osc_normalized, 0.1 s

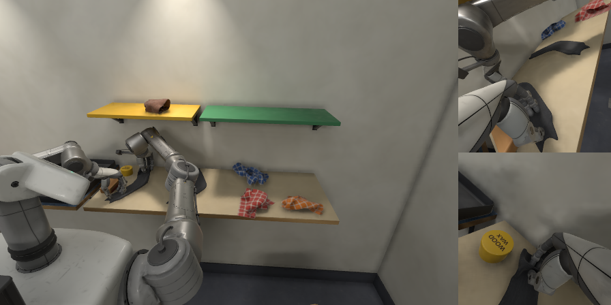R 802 122 16, 4 0 -100, 99 13 4, 8, tips 18 43 130, 24 66 133, 6 70 134, -11 70 131. L 587 169 18, 3 -2 -100, -82 58 -3, 31, tips 15 -26 134, 25 -73 136, 6 -74 135, -12 -74 132. Base. Camera -238 -360 622, 91 4 -42, 5 -100 2

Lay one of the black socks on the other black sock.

[-0.011, 0.000, 0.000, 0.000, 0.000, 0.000, 1.00, -0.001, 0.006, -0.001, 0.001, -0.011, -0.003, 0.000, -0.013, -0.001, 0.000, -0.011, 0.000, 0.006, -0.005, 0.000, 0.000, 0.000, 0.000, 0.61, 0.000, 0.000, 0.000, 0.000, 0.017, 0.000, 0.000, 0.016, 0.000, 0.000, 0.012, 0.000, 0.000, 0.000, 0.000]
